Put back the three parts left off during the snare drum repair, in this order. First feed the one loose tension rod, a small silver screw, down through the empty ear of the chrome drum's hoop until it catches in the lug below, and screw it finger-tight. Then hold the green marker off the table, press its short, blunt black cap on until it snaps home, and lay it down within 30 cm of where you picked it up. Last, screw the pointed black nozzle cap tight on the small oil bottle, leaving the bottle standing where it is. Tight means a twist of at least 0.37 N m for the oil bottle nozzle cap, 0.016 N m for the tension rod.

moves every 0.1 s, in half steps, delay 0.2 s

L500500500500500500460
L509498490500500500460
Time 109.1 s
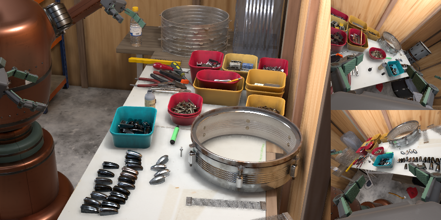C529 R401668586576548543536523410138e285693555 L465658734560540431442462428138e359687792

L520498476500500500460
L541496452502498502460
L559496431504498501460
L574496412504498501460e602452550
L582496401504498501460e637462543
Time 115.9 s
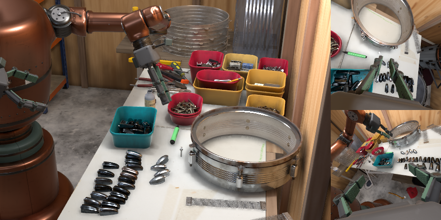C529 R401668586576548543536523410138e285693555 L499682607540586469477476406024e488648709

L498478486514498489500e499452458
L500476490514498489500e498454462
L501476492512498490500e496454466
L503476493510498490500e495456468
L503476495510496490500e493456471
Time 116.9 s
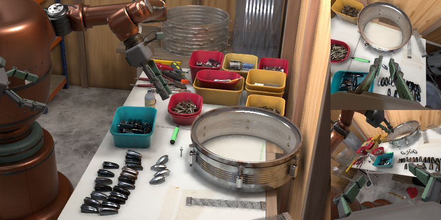C529 R401668586576548543536523410138e285693555 L499673603553584485479496402024e487631695

L502484502505498495500
L502488502503498495500
hold
L500496502
hold
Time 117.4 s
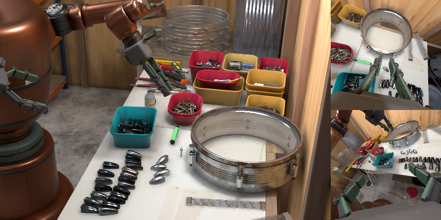C529 R401668586576548543536523410138e285693555 L500670603556582489481500402024e486627693

hold
L500498500
hold
R500506500 L500506500
R500518500e490506491 L500520498e505528495
R502536498e485516482 L502538498e512554490
R502556498502500502500e483530474 L502558498502500502500e516578487
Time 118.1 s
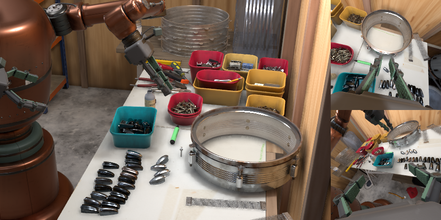C529 R401668586576548543536523410138e285694555 L500670603556582489481500402024e486627693

R503570495e484544476 L504572497e520590486
R500570498e486550478 L502570500e518586489
R500562500e490550479 L500564500e518580489
R498558502e494548479 L500556500e517572491
R500554500e496548478 L500556500e516572489
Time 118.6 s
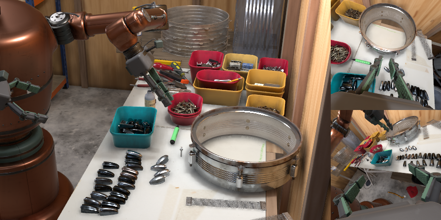C529 R401680585576548543536524410138e282702550 L500683603556582490481501402024e490644691

R500554500e498548478 L500554500e516570489
R500552500e500546476 L498552500e516568489
R500554500e498548476 L498552502e516570489
R498552502e498548476 L498552502e516570489
R498550502e498546476 L498548502e516572489
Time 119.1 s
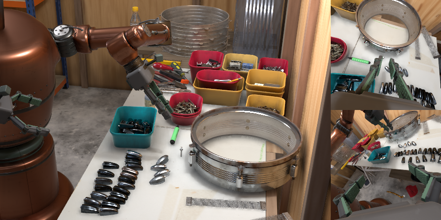C529 R401691585576548543536524410138e281711546 L500694602556582490481501402024e493658689

R497542505e500540474 L498542502e516568489
R497530505498500498500e503530471 L498528502500500498500e516560487
Re500514478 L499512504e510542490
hold
L498496502
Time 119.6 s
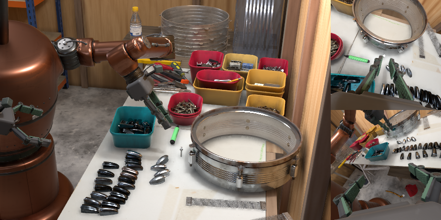C529 R401700586576548543536524410138e281718540 L500703603556582489481500402024e496671687

R498498502
hold
hold
hold
Le499484504
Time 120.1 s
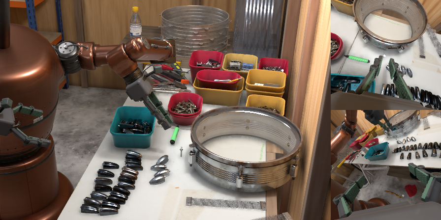C529 R401700586577548543536523410138e281718540 L500702603556582489481501402024e496672687

Le498468513
L500500500498500500500e495450519
Le494444521
Le491440520
Le488438514
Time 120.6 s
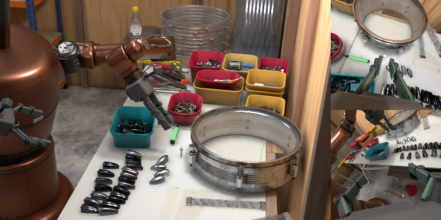C529 R401700586577548543536523410138e281718540 L500702603557582489481500402024e496665689

L498498502e488442514
Le488444512
Le485446509
Le485446507
Re500502500 L500500500e485448507
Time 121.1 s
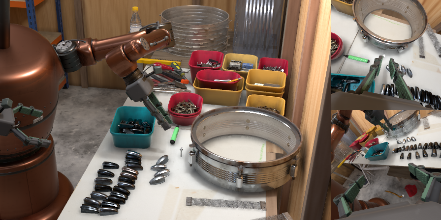C529 R401700586577548543536523410138e281718540 L500702603557582489481500402024e494654691

Le481440505
Le477430508
hold
Le489468506
hold
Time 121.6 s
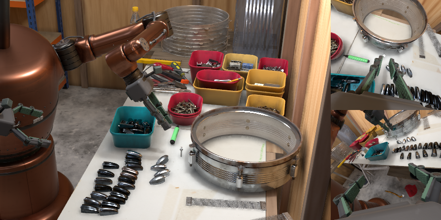C529 R401700586577548543536523410138e281718540 L500702603557582489481500402024e490644692

hold
hold
hold
L508514501501500508500
L518530499502498514500
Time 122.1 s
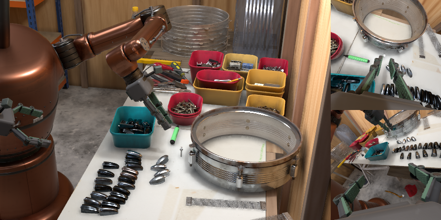C529 R401700586577548543536523410138e281718540 L500702603556582489481500402024e490642693

L532552499504498526500
L540566495505498532500
L542568497506498534500
L536566496505498532500
L526560498504498522500
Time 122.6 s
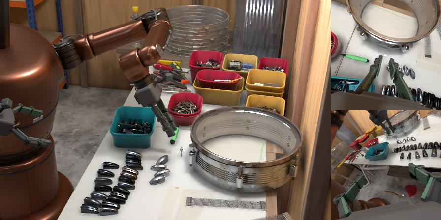C529 R401700586577548543536523410138e281718540 L506712602543590492482500402024e491646693

L518556499
L510552500501500504500
L504546501
L502532500
hold
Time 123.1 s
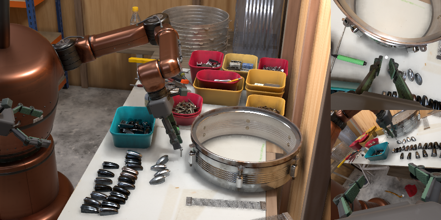C529 R401700586577548543536523410138e281718540 L510723602534594495483501401024e493650692

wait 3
L500500500
L500502500
hold
L500502500500500500476
hold
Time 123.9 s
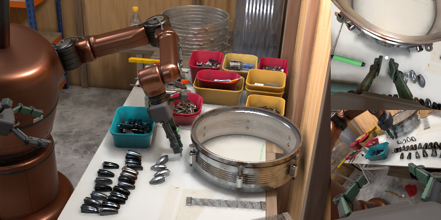C529 R401700586577548543536523410138e281718540 L510726602534594495483500401024e493651691

hold
hold
hold
hold
hold
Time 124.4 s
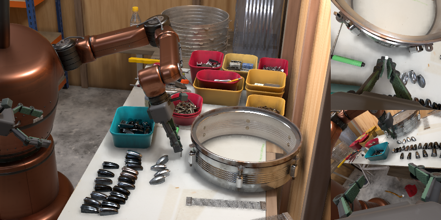C529 R401700586577548543536523410138e281718540 L510726602534594494483500401005e493651691

hold
hold
hold
L500480502
L500456502
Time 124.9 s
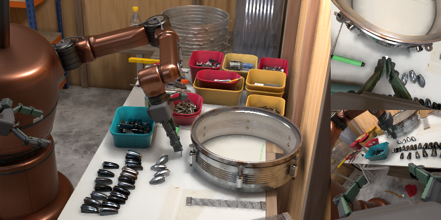C529 R401700586577548543536523410138e281718540 L510726602534594494483500401004e493651691

L500422500
L498396500e489466508
L500378498
L501370494500498500500
L503382479500492500500
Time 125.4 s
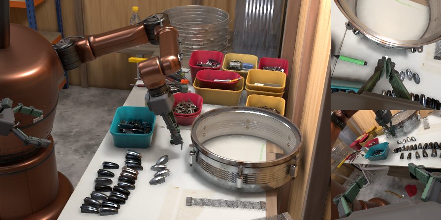C529 R401700586577548543536523410138e281718540 L510714602534594494483500401004e492647692

L506406462500482500500
L507440448500470500500
L509466436500460500500
L510486429500456498500
L511496423500454498500
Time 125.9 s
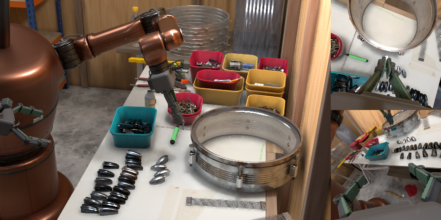C529 R401700586577548543536523410138e281718540 L511694596533594498493500400004e489642682

L511502425500456498500
L511504431500460498500e471498400
L509504446500468498500
L505502461500478498500
L502498475500488498500
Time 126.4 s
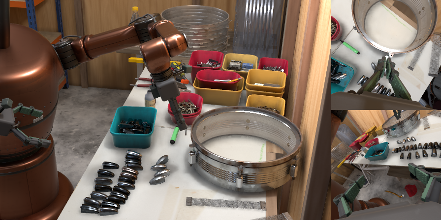C529 R401700586577548543536523410138e281718540 L513694581532594509524501403004e484642660

L502500489500494498500
hold
hold
hold
hold
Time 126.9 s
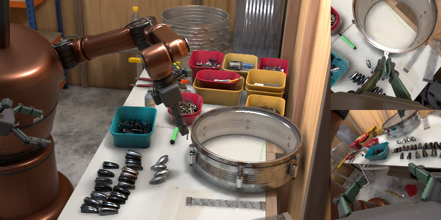C529 R401700586577548543536523410138e281718540 L514694577533594511531500405004e482642656

hold
L509502505
L520508509
L522514510
L518520509
L509522505
L504522501
L502516502
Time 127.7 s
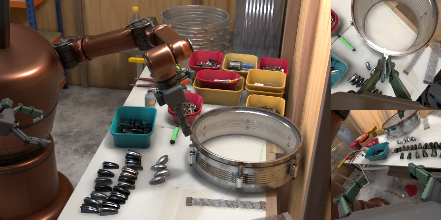C529 R401700586577548543536523410138e281718540 L517696578532594511531500405004e483643657

hold
hold
L498500500
hold
hold
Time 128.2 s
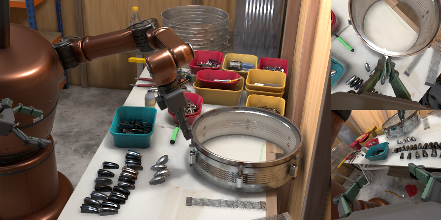C529 R401700586577548543536523410138e281718540 L517699579533594511531500405004e484644657

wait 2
L500502500
L500508500
L500512500
L500514502
L500514502498500500500
L500514502
L500514500
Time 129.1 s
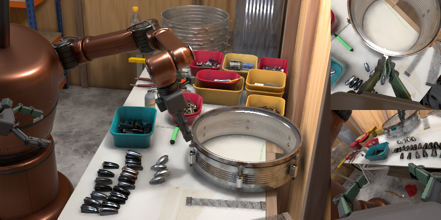C529 R401700586577548543536523410138e281718540 L517701578533594511531500405004e484645657

L498514500
L498514500
L498514500
L500514502
L500516500
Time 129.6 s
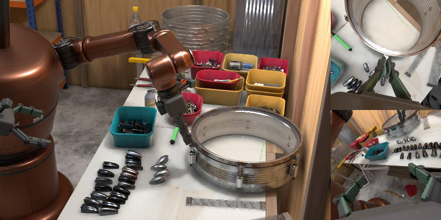C529 R401700586577548543536523410138e281718540 L517704578532594510531500405004e485646658

L500516500
L500516500
L500498500
L500498502
hold
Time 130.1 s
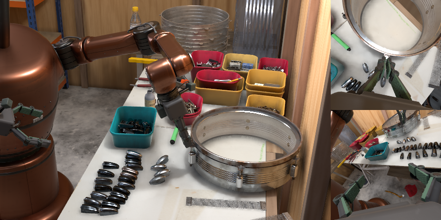C529 R401700586577548543536523410138e281718540 L517706578533594510531499405004e485647658

hold
hold
hold
L501500506502544500500
L500502512502588500500
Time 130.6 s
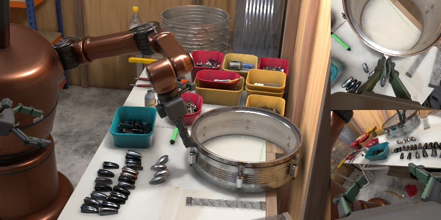C529 R401700586577548543536523410138e281718540 L517706578532594510531500405004e485647658

L503502518502624500500
L505502517500630500500
L504502513502596500500
L503502506502548500510
L499502496502480500506
